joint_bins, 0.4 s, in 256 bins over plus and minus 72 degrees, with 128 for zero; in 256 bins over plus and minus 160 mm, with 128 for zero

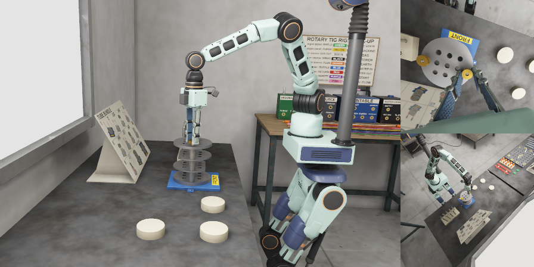R joints -51 34 -38 90 23 64 156, 510 221 1046, 0 1 -100, -53 85 1, 29. Torso joints 396. Base. Camera 476 1469 1360, 1 -97 -23, -100 -1 4

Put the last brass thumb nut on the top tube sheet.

134 126 137 128 122 126 93 72 128 128 128 128
